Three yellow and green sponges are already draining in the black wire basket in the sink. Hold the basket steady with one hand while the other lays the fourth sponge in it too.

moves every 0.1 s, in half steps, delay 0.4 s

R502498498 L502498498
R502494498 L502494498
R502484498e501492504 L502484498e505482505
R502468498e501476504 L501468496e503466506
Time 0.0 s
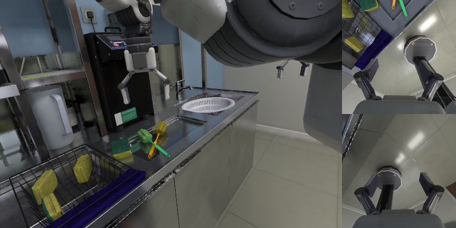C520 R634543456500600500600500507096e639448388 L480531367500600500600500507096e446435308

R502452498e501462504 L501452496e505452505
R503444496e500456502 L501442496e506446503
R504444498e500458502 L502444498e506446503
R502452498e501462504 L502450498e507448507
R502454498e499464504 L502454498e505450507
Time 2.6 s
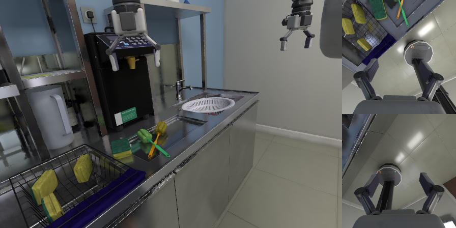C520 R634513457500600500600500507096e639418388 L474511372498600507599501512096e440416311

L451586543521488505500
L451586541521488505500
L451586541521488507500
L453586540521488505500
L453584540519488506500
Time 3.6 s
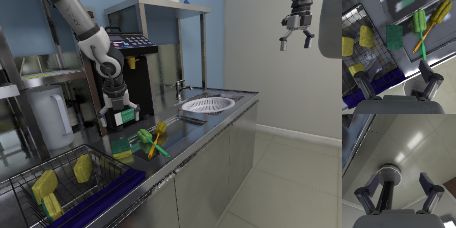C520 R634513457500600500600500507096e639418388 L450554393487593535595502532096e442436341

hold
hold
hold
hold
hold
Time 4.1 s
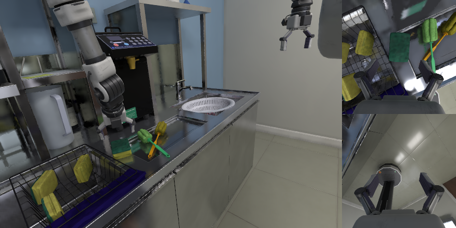C520 R634513457500600500600500507096e639418388 L442569400482589543592500538096e448446353

L502494498
hold
hold
hold
L498510512500502502500
L494524529500506502500
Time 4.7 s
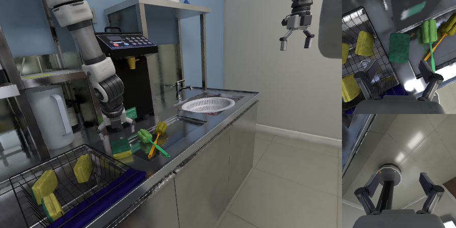C520 R634513457500600500600500507096e639418388 L442569400482588543592500538096e448446353

L489538544500510500500
L488542548500512500500
L489542542500510500500
L492536531500506500500
L495534523
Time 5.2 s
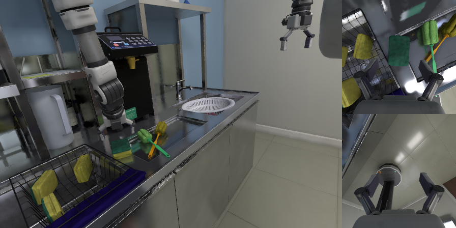C520 R634513456500600500600500507096e639418388 L441571403482588544593500537096e450448356

L496532519
L496532517
L496526515
L499516508
hold
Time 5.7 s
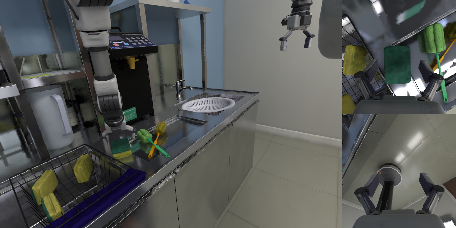C520 R634513457500600500600500507096e639418388 L438583413486588544595500530096e458459366

hold
hold
hold
hold
L503496496
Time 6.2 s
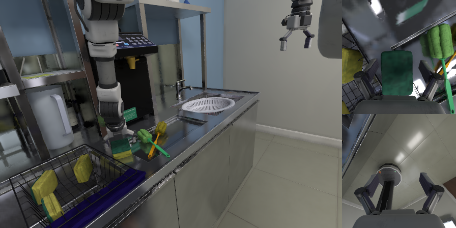C520 R634513457500600500600500507096e639418388 L437588416486588545595500530096e462466369

hold
hold
hold
R501498496500500500470 L504496498500502502460
L504496498500502502460
L504496498500500500460
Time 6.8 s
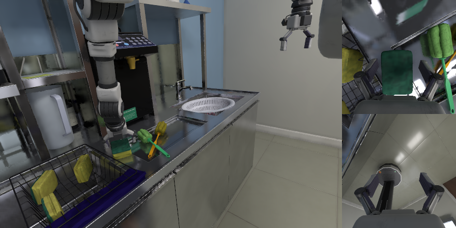C520 R634513457500600500600500507096e639418388 L437588416486588545595500530096e462466369

L504496498500500500474
hold
hold
R494504497501500504500 L507490495
R477512495499500510500 L513470490
R458522489501500520500 L524448485500500500497
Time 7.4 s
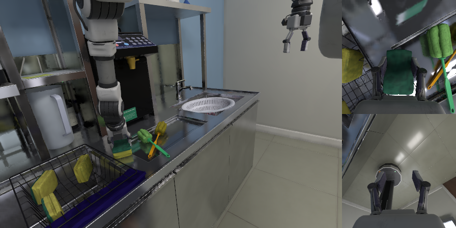C520 R634513456500600500600500507066e639418388 L437588416486588545595500530056e461466368

R439530484500500528500 L536426485
R427538479500498534500 L553420491
R417542480499498536500 L569426503
R413544481499498538500 L583444518501500496500
R411546483499500540500 L595462534502502488500
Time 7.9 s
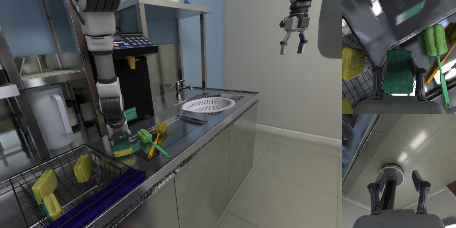C520 R629515456494600499600506507066e638419389 L439583415485588545595501530054e460460367

R411546481499500540500 L602474543504504483500
R413544481499500540500 L605480547504504485500
R413542479499498540500 L605480545504504487500
R413542479499498542500 L607482545504504487500
R413542479499498542500 L607482547504502487500
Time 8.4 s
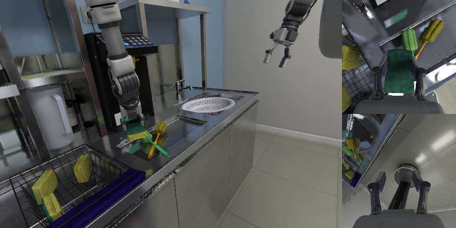C520 R608526452464593498593536508066e634425391 L457568417488588546595497530054e464444369

R413542481499500540500 L607484547504502487500
R413542481499500540500 L607482547504504487500
R413542479501500540500 L607482545504504487500
R413542479501500540500 L607482547504504487500
R413542479499500540500 L607484547502502488500
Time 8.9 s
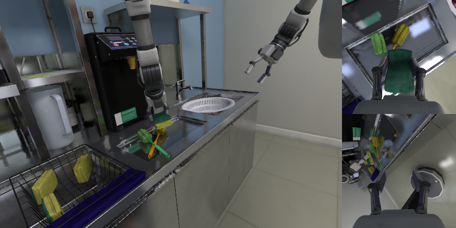C520 R585537447436576496576564508066e628439395 L482564429499587548595486527054e484441380

R417540480499500538500 L605484545503502490500
R425536481499500536500 L596486540505504489500
R437528484500500530500 L579488532505504489500
R456520486501500522500 L557490523
R462514489502500514500 L536492512501500496500
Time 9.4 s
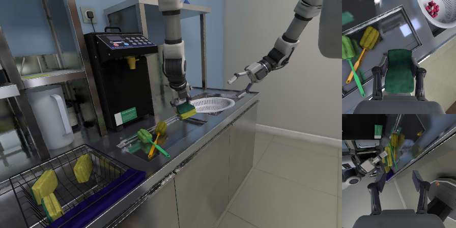C520 R563548443414551495551586508066e621460396 L508560442508586551594476525054e506439386

R459514491
R451514492 L506498497
R443516493
R445516493
R453514492
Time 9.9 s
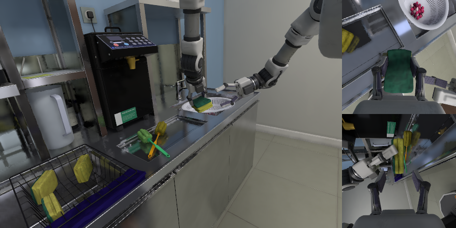C520 R549555440406532494532594508066e617480392 L525558450514584552593471523054e520440388

R469508494
hold
hold
hold
R503496494
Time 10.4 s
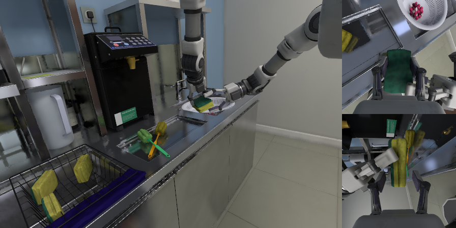C520 R534560440405531494530595508066e611493386 L526558450514584552592470523054e520440388

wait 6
L501500496
hold
hold
R503494494500500500460
R503494494500500500460
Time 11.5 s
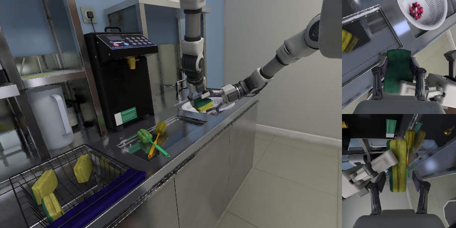C520 R532561440405531494530595508066e611497384 L526558450514584552592470523054e520440388

R503494494500500500462
hold
hold
hold
hold
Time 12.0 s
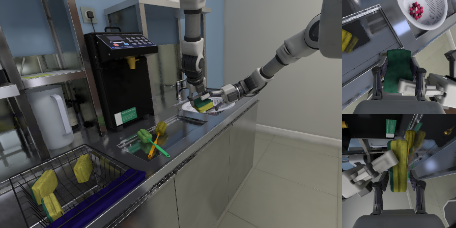C520 R532561440405531494530595508053e611497384 L526558450514584552592470523054e520440388

L502498498500500500523
hold
hold
R505496491
hold
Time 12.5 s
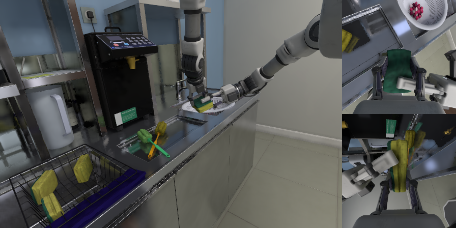C520 R532561440405531494530595508027e611498384 L526558450514584552592470523055e520440388

L500486488
L497468476
R503494494 L483452460
L465446444
L444464441496496501500
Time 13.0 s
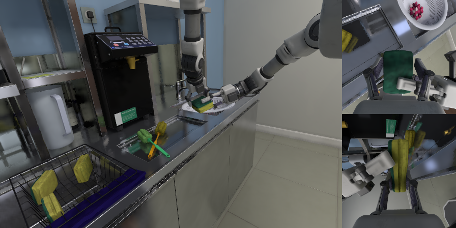C520 R532561440405531494530595508027e611497385 L526558450514584552592470523077e520440388

L427494447490490499500
L413520451484486500500
L401532450482484502500
R510494497502498498500 L397536449484486502500
R520488499505496491500 L394536447484486502500
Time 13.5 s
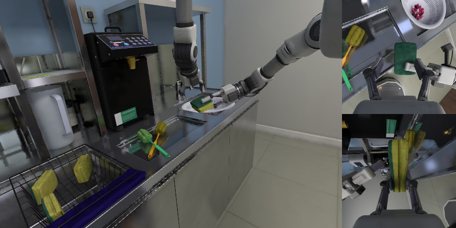C520 R533561440405531494530595508027e611497384 L519548441514584552592470524077e513428384

R533480504510492483500 L394536447484486502500
R543476507515488476500 L394536445482484502500
R552474509519484471500 L394536447482484504500
R556472513520482467500 L394534445484484504500
R558472515520482465500 L394534443484484504500
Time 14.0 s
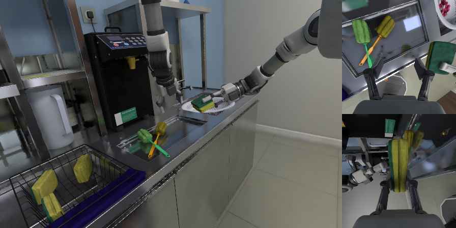C520 R534560440406535493534594510027e611495386 L492557428508591541588474540077e490431380

R556472515518482465500 L396532441484484504500
R556474515518482465500 L396530441482484504500
R556474515520482467500 L397528439482482504500
R558472515520484467500 L397526435486484504500
R559472517520484465500 L399526432490486503500
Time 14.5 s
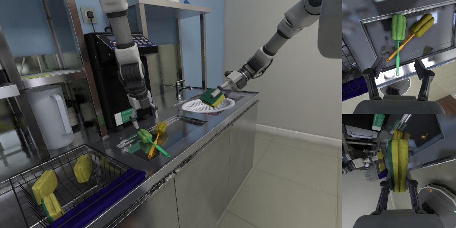C520 R547554445420559489554579530027e612474392 L465566415503596529582482554077e468439371

R557472517520482465500 L398524428492490503500
R557474517520482465500 L400520426492490503500
R557472517520482465500 L403516424493490505500
R557472517520484465500 L407512421493490505500
R559472519520484465500 L408510415492490503500
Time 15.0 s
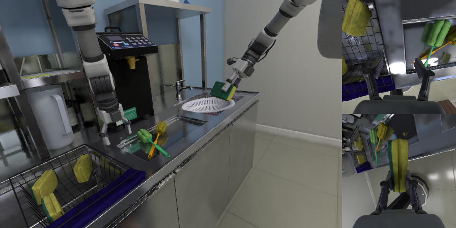C520 R561548449441580491567555550027e613459393 L439573399499598518575489565077e452447359

R559474517520482465500 L408508413492490503500
R555474517520482467500 L413512416492490503500
R550476516518484469500 L422516423490488503500
R542480515515488474500 L436530440490490503500
R532486510512492480500 L452546458
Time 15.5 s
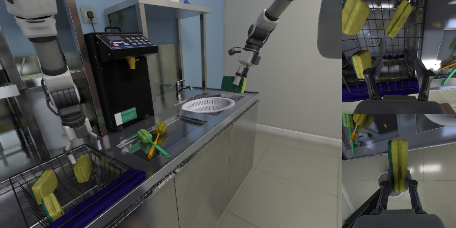C520 R574542455468595499570525567027e612448392 L415578380497599512570494572077e440453343

R519490506506494487500 L471560478
R510494501 L483570490
L492574499
L496574502
L498566502
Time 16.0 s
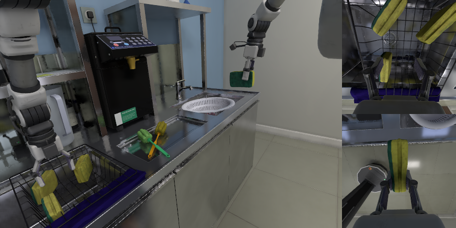C520 R584537458488599509565501576027e611441390 L399586366495600506564498576077e437463338

L500554502
L502532500
L502512500
hold
L504496498
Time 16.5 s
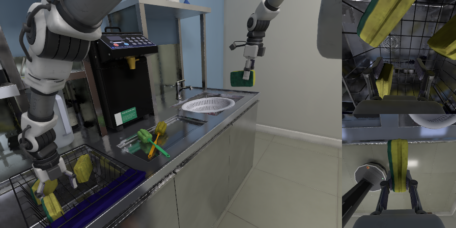C520 R585537459490599509564500576027e611440390 L396603366495600506565499576077e445486345

hold
hold
hold
hold
R503498496
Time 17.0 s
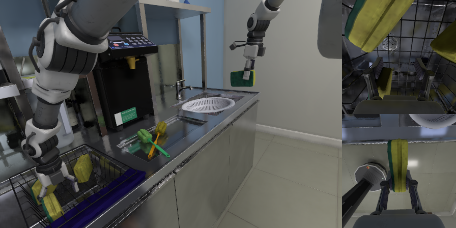C520 R585537459490599509564500576027e611440390 L396608366495600506565499576077e448493345

R505498493 L502494498
hold
hold
L504496498
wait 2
L502498500500500500493
L500502502
L501504504
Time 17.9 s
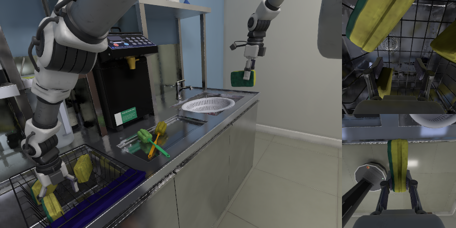C520 R585537458490599509564500576027e611439390 L396608366495600506565499576077e448493345

L501506504502500502500
L502506502
L502508500
L504508498
L504508499
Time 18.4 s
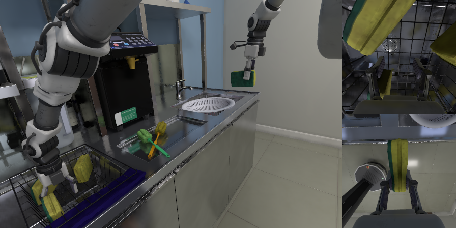C520 R585537458490599509564500576027e611439390 L396609367495600506565499576070e448495345

L502508498
L502508498
L504506498
hold
hold
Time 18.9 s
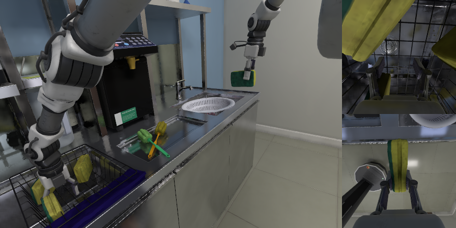C520 R585537458490599509564500576027e611439390 L396612368494600507565499576070e450500344

hold
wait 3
L505494495
hold
hold
hold
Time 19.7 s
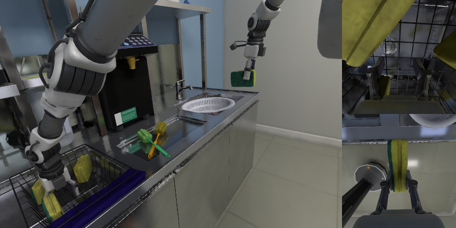C520 R585537458490599509564500576027e611439390 L396613368494600507565499576070e451504342

L504496498500500500460
L504496498500500500460
L504494498500500500460
L504494498500500500490
L504494498500500500490
L506496497500500502490
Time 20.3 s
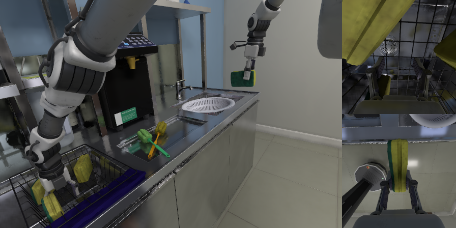C520 R585537458490599509564500576027e611439390 L396613368494600507565499576069e451503342

hold
hold
L504494498500500500500
hold
hold
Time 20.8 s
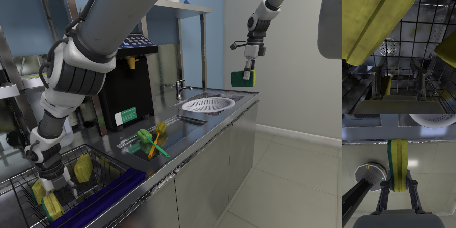C520 R585537458490599509564500576027e611439390 L396613368495600506565499576057e451504342

L505474495
L509452495
L515434494
L517426494
L522418495
L526416499
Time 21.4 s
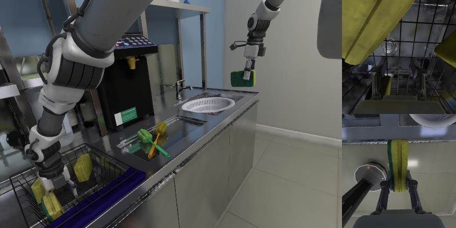C520 R585537458490599509564500576027e611439390 L396611368494600506565499576057e451501343

L533418506
L544422513
L564432526
L585442537
L601452546
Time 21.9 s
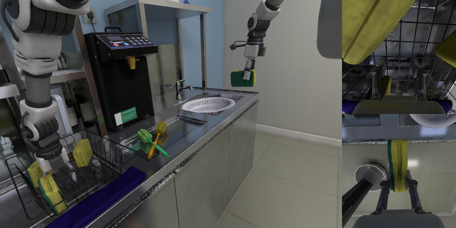C520 R585537458490599509564500576027e611439390 L400595367494600507565499576057e442474345

L605462549
L607474551
L610484552
L610490554
L612492554
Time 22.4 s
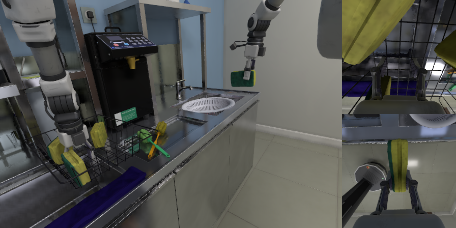C520 R585537458490599509564500576027e611440390 L418580377493600506565500576057e439455342

L612492552
L612494554
L610494552
L610494552
L610494552
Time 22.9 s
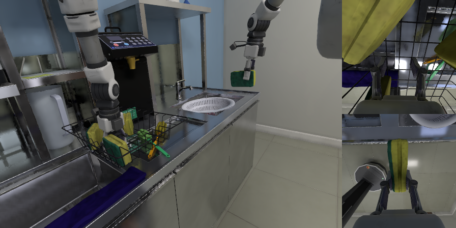C520 R585537458490599509564500576027e611439390 L444578392493600506564500577057e453450360

L610494554
L610494554
L610496554
L608496553
L610496554
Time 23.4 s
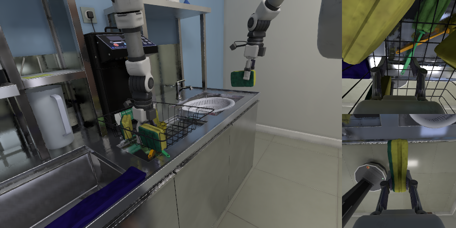C520 R585537458490599509564500576027e610439390 L470578407493600505564500577057e476448378

L608494557
L608496559
L608496559
L608496559
L608496559
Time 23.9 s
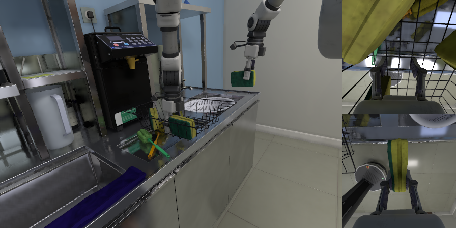C520 R585537458490599509564500576027e610439389 L497578422493600505564500577057e502450387

L608496559
L609498561
L607498561
L600498556
L591496549
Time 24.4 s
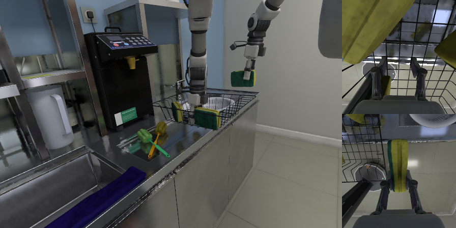C520 R585537458490599509564500576027e610439389 L523578437493600505564500576057e524456390

L571496537
L549496524
L528496511
hold
hold
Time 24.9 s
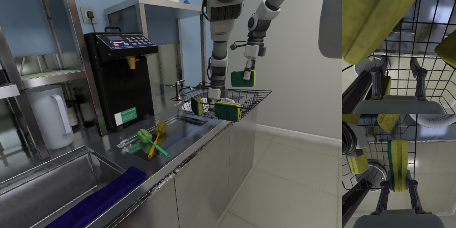C520 R585537458490599509564500576027e610439389 L547578451493600505564501576057e538471388

hold
hold
hold
L499496496
L497498494
hold
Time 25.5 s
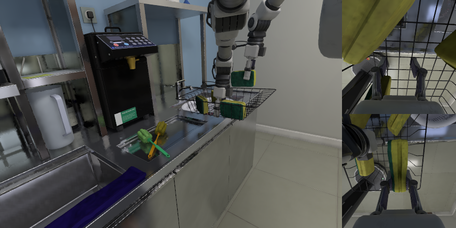C520 R585537458490599509564500576027e610439389 L552578454494600506565499576057e540479386

L497496492
hold
hold
hold
R499520496
R500546498
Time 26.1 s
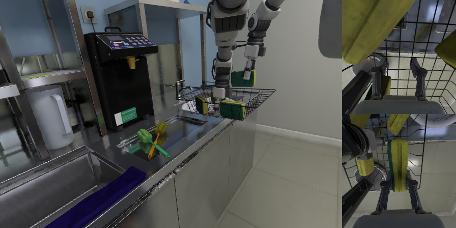C520 R585537458490599509564500576027e610439389 L551578454494600506565499576057e540479386

R498572498
R498580500502502500500
R498572498
R500554498
R499540496
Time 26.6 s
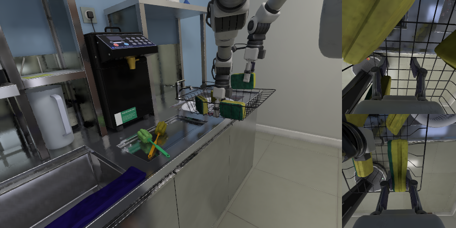C520 R585540458490599509564500576027e610443390 L551578454494600506565499576057e540478386

R499534496
R499532496
R501528496
R501516496
hold
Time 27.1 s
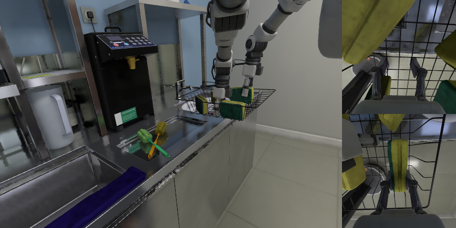C520 R584557459490599509565500576027e611458392 L551578454494600506565499576057e540478386

hold
hold
hold
hold
R499496496
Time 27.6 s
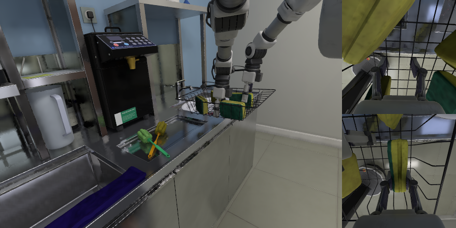C520 R584564459490599509565500576027e612464393 L551578454494600506565499576057e540478386

hold
hold
hold
R499496496500500500530
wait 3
R503486494
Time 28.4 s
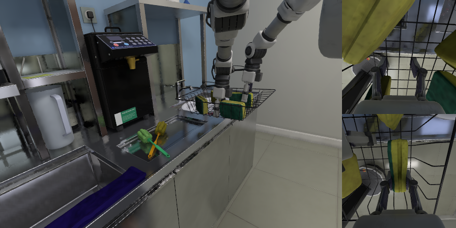C520 R584564459490599509565499576027e612463393 L551578454494600506565499576057e540478386

R505466491
R507440489
R508418487
R519406488
R531406488
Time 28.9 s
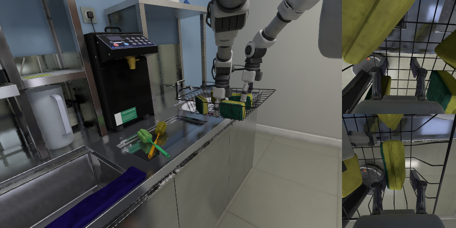C520 R584562459490599509565499576057e611463393 L551578454494600506565499576057e540478386

R551428489 L491494491
R573456491 L473496479
R586480493 L447496466
R588488495 L425494451
R576490494500500500500 L410494443
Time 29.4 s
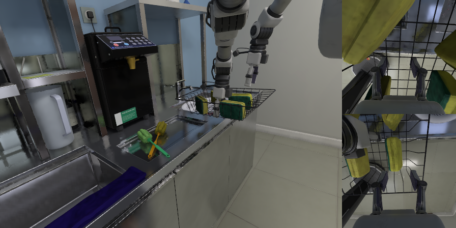C520 R589543457490599510565499576057e611442391 L551578453494600506565499576057e540478386

R556492493 L403494438
R534492496 L399496436
R516496496 L399496436
L397496437
L397496439
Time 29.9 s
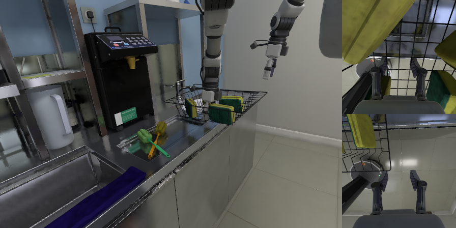C520 R607538456489599509565500576057e623432391 L537578445494600507565499576057e534464389

L397498439
L399498438
L397498437
L399496438
L399496436
